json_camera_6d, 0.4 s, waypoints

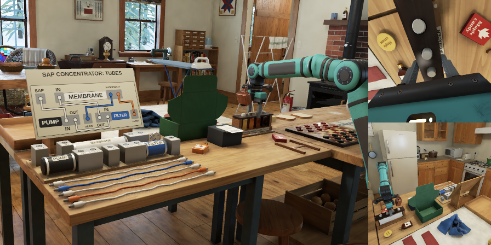R 359 -42 1932, -6 97 24, 60 22 -77, 55. Base. Camera 495, 5 -97 -24
{"arm": {"position": [0.359, -0.042, 1.932], "rotation": [0.799, -0.100, 0.593, 0.599, 0.225, -0.769], "gripper": 0.055}, "base": [0.000, 0.000, 0.000]}

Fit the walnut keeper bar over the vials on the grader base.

{"arm": {"position": [0.358, -0.038, 1.933], "rotation": [0.799, -0.100, 0.593, 0.599, 0.225, -0.769], "gripper": 0.076}, "base": [0.000, 0.000, 0.000]}
